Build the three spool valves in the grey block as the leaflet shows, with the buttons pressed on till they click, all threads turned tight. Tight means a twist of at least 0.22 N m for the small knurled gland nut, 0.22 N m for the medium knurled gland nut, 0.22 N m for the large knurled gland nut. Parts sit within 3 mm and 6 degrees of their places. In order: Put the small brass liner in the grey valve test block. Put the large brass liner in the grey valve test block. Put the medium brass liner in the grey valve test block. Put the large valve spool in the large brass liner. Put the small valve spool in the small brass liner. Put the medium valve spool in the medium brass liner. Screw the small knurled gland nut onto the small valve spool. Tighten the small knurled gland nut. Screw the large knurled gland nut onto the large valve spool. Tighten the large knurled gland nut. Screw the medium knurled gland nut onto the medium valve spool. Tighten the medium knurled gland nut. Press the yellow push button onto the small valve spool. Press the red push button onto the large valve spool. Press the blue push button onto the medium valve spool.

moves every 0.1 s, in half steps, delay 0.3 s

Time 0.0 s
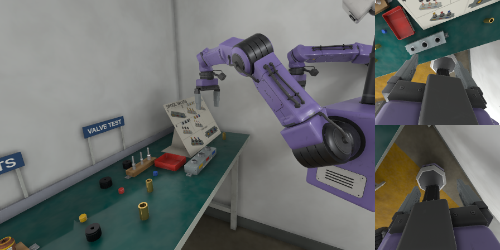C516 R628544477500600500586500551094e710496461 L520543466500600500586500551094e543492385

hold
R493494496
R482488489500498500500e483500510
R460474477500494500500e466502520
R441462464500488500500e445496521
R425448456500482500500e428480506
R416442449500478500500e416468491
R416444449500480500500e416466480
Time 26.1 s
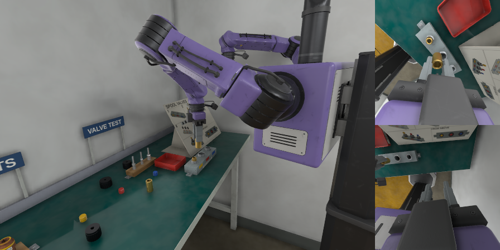C516 R551522497500600500541500591031e634478497 L508576445500600498477501597027e482482376

L498518501
L500510502e494510500
L500504500
hold
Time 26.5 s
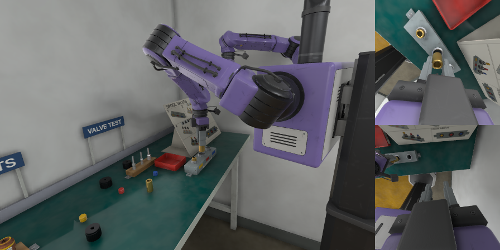C516 R551522497500600500541500591031e634478497 L510583450500600499477501597027e484485383

hold
hold
hold
L500500500
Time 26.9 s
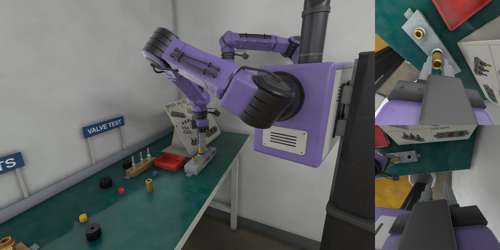C516 R551522497500600500541500591031e634478497 L510584450500600499477500597027e483486384

L498504500
L498508500
L500510500
L500512500
L500512500
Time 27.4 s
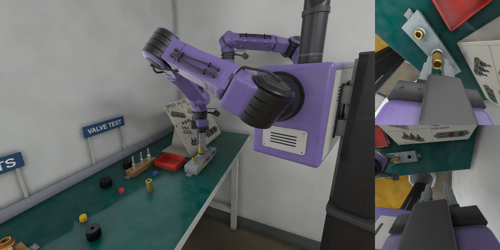C516 R551522497500600500541500591031e634478497 L510585450500600500477500597027e483486384

L500512498
L500512498
L500514498
L500514500
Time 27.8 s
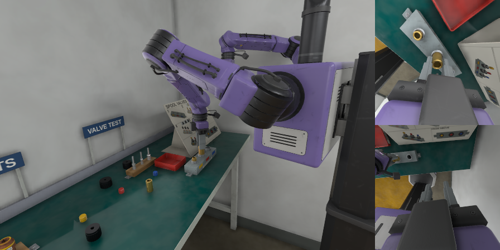C516 R551522497500600500541500591031e634478497 L510587450500600499477500597027e483487385

L500514500
L500514500
L500512500
L500512500
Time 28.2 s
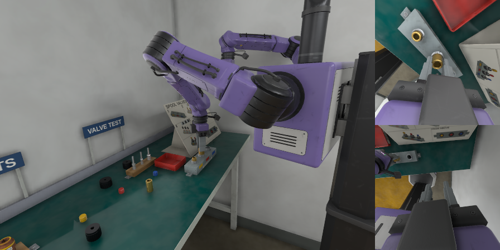C516 R551522497500600500541500591031e634478497 L510590450500600500477500597027e483488386

L500512500
L500514498
L500512498e494512500
Le494510499
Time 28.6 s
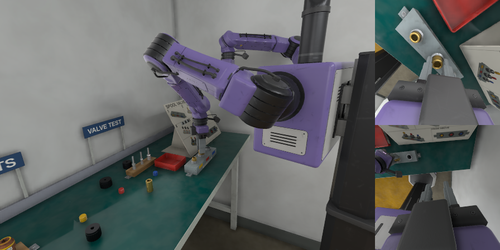C516 R551522497500600500541500591031e634478497 L510592450500600500477500597027e483489387

L500502500
hold
hold
L500502500500500500512
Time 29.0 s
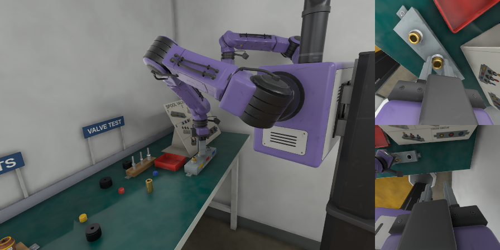C516 R551522497500600500541500591031e634478497 L510594450500600500477500597027e482490387

hold
hold
hold
L500494500
L500476500
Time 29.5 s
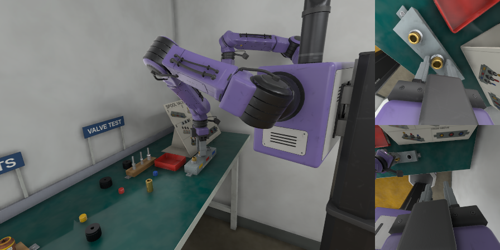C516 R551522497500600500541500591031e634478497 L510594450500600500477500597039e482491387

L493460494
L472454472
L446458447e473480421
L423472422e461492395
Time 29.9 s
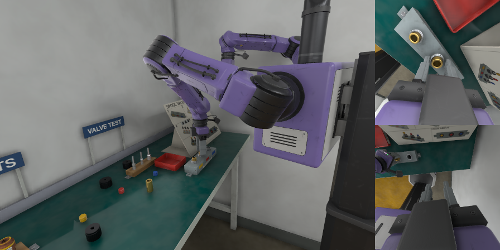C516 R551522497500600500541500591031e634478497 L510592450500600500477500597039e482490387

L408484408e460504382
L403494403e464510375
L401498402e472518375
L402498400e481524373
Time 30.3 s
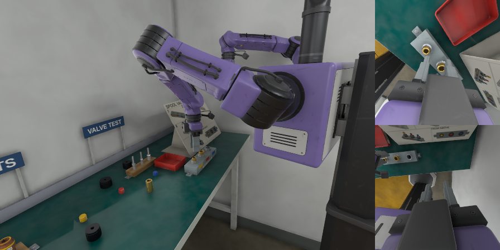C516 R551522497500600500541500591031e634479497 L501585440500600500477500597039e479486375

L402498400e490532371
L400498400e498542373
L401500402
L405502405
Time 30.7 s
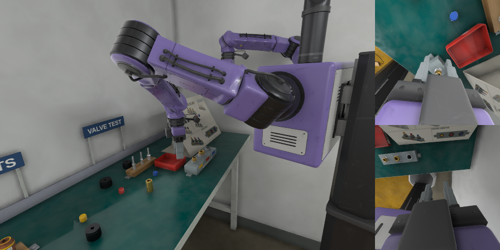C516 R551522497500600500541500591031e634478497 L483584423500600500477500597039e473489352

L413508414
L431518431
L451526450
L472528472e501530480
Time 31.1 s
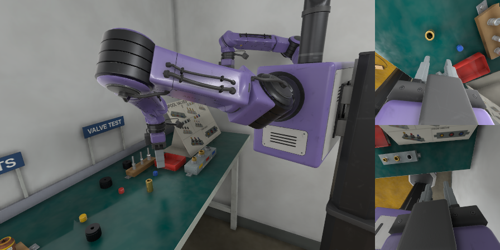C516 R551522497500600500541500591031e634478497 L467584406500600501477500597039e474497331

L487524488e498520493
Le498508500
hold
hold
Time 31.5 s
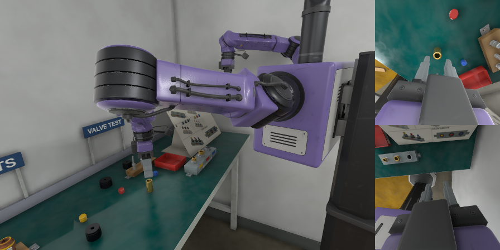C516 R551522497500600500541500591031e634478497 L459588398500600500477500597039e476504321

hold
L500510500
L498520500
L498532500
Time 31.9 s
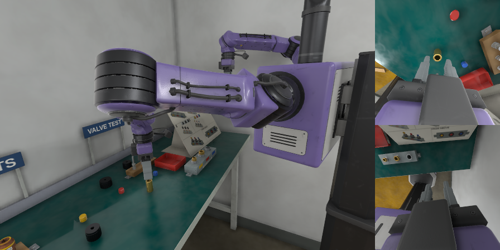C516 R551522497500600500541500591031e634478497 L458589398500600500477500597039e476505322

L500536500
L500532500
L500524500
hold
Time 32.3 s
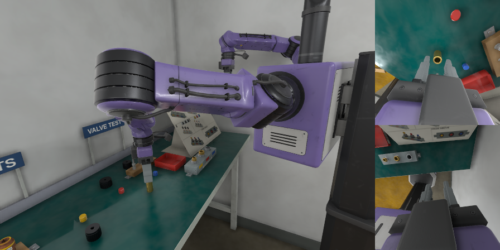C516 R551522497500600500541500591031e634478497 L458593398500600499477500597039e475505323

hold
hold
L500500500500500500473
hold
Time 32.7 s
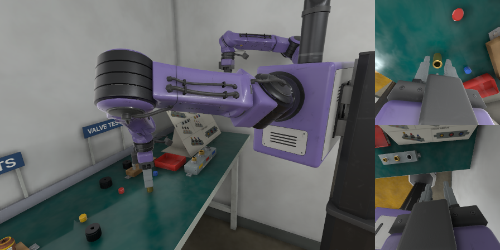C516 R551522497500600500541500591031e634478497 L458597398500600500477500597039e474505325

hold
hold
hold
hold
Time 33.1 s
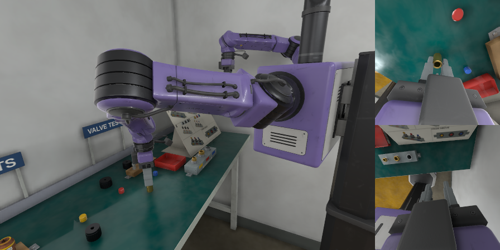C516 R551522497500600500541500591031e634478497 L458597398500600500477500597023e474505325

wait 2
L502492500
L503480503
L518466517
L536456538
L560454565e492454556
L577456586e490446580
L589464597e493442599
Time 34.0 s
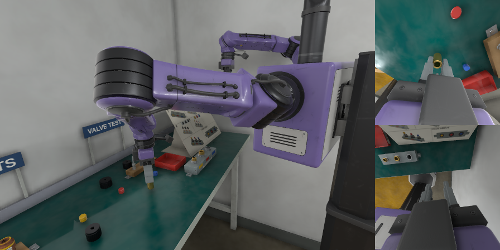C516 R550522497500600500541500591031e634478497 L460594400500600500477500597023e474504324

L594468601e499446607
L594470601e506452611
L593470603502500499500e512458613
L593470603e521462613
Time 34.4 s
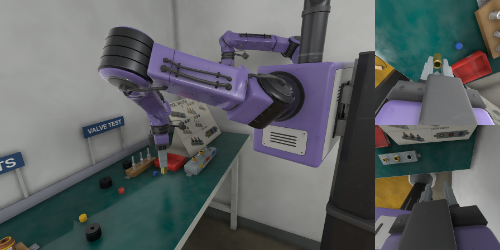C516 R551522497500600500541500591031e634478497 L473586414499600499477501597023e473495337

L595470603e529468613
L595470603e536474610
L593468603e542480608
L593470603e547486605
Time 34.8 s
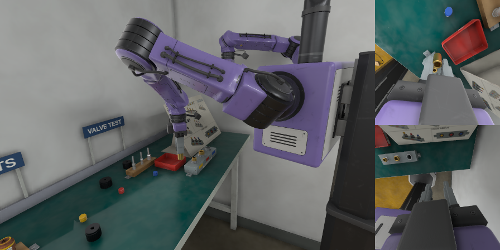C516 R551522497500600500541500591031e634478497 L489581432499600499477501597023e475487357

L593474603e552492602
L590486600e555502601
L583502594e552514594
L561526569
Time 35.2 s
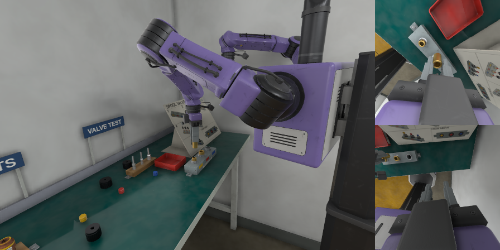C516 R551522497500600500541500591031e634478497 L505576450499600499477501597023e482483377

L538544545
L515546520
L502534507
L498520501
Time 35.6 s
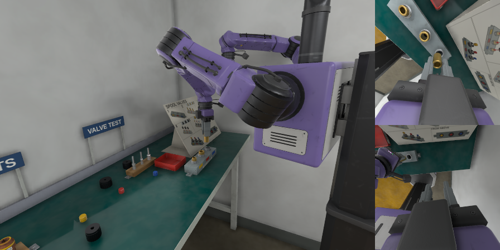C516 R551522497500600500541500591031e634478497 L519578465500600499477501597023e491484394

L498512500
hold
hold
hold
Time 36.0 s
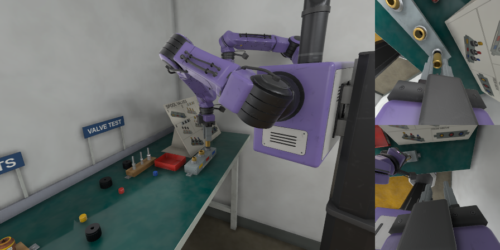C516 R551522497500600500541500591031e634478497 L519584466500600500477500597023e492487398

hold
L500502498
L500506498
L500508498
L500510500
L500512500
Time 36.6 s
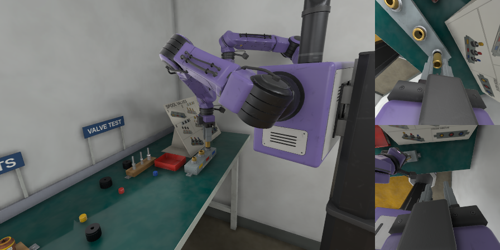C516 R551522497500600500541500591031e634478497 L519584466500600500477500597023e492488398

L500514500
L500514500e495512503
L500512500
L500512500
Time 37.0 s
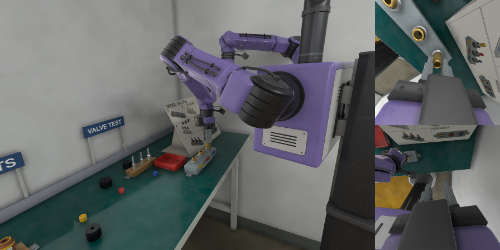C516 R551522497500600500541500591031e634478497 L519586466500600500477500597023e492489399

L500512500
L500514500
L500514500
L500514500
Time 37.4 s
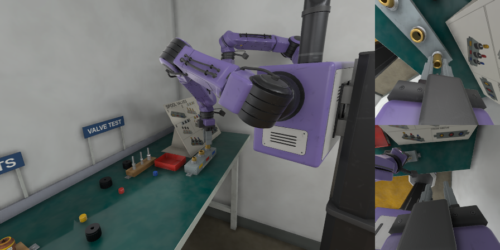C516 R551522497500600500541500591031e634478497 L519589466500600500477500597023e492490399

L500512500
L500512500
L500512498
L500512498
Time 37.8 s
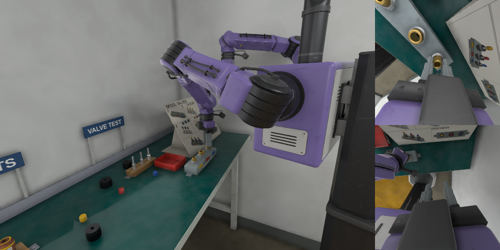C516 R551522497500600500541500591031e634478497 L519591466500600500477500597023e492492400

hold
L500504500
hold
hold
